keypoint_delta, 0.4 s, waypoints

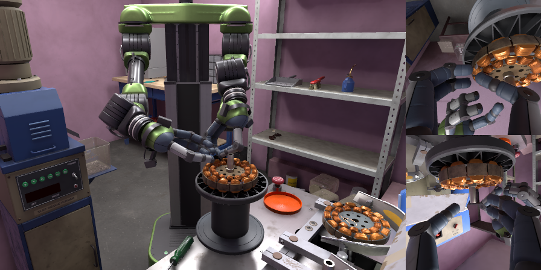R 7 258 613, 93 37 6, -7 1 100, 44, tips 0 -31 146, 12 30 147, -12 30 146. L 36 293 673, -36 89 -28, 60 0 -80, 4, tips 0 11 129, 12 -10 130, -12 -10 131. Camera 480, 0 33 94, 100 0 0

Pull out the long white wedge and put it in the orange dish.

R500500500500500495500500504t500500500i500501500m500500500 L500510499498501504503501497t500499500i500500500m500500500
